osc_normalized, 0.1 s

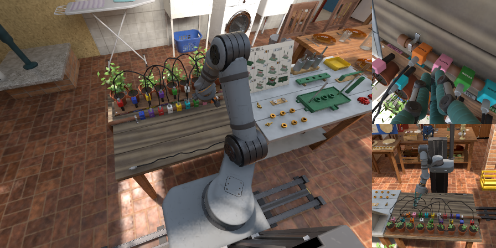R 636 -177 115, 50 -32 -80, -74 33 -59, 10. Base. Head -17 54. Camera 10 147 790, 56 -17 -81, -29 -96 0

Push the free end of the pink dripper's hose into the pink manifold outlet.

[0.062, -0.007, -0.018, -0.003, -0.018, 0.005, 1.00, 0.000, 0.000, 0.000, 0.000, 0.000]
